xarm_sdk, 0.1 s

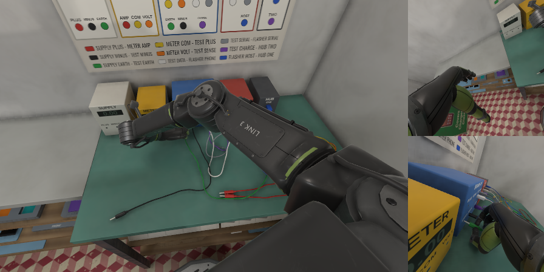R 562 -211 26, 28 -45 -85, -29 -88 37, 0, tips 18 36 105, 19 55 107, 7 45 63, -10 43 56, -22 42 51. L 332 328 258, 0 0 -100, -100 0 0, 96, tips 15 12 123, 21 -106 124, 4 -106 125, -13 -107 122, -28 -104 102. Base. Head -29 50. Camera 89 -35 575, 57 -32 -76, -49 -87 0
right.set_servo_cartesian([561.9, -210.5, 25.6, 156.3, -22.2, -9.0])
right.set_gripper_position(0)
right.move_thumb(18.4, 36.5, 105.5)
right.move_index(18.8, 55.4, 107.4)
right.move_middle(6.6, 45.3, 62.6)
right.move_ring(-10.0, 43.1, 56.1)
right.move_little(-22.0, 41.6, 50.9)
left.set_servo_cartesian([332.2, 327.7, 258.0, 179.8, -0.3, -90.0])
left.set_gripper_position(850)
left.move_thumb(15.0, 12.0, 123.1)
left.move_index(21.1, -105.7, 124.2)
left.move_middle(4.0, -106.2, 125.3)
left.move_ring(-12.5, -106.9, 121.5)
left.move_little(-28.1, -104.4, 102.2)
base.move(0.0, 0.0, 0.0)
head.move(-29.2, 49.5)

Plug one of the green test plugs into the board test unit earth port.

right.set_servo_cartesian([555.7, -208.9, 26.3, 156.3, -22.1, -9.2])
right.move_thumb(21.4, 54.5, 94.5)
right.move_index(22.8, 37.4, 95.4)
right.move_middle(6.6, 45.2, 61.9)
right.move_ring(-10.7, 43.0, 55.6)
right.move_little(-21.5, 41.5, 50.8)
left.set_servo_cartesian([332.7, 327.3, 258.0, 179.8, -0.2, -90.0])
base.move(0.2, 0.0, 0.0)
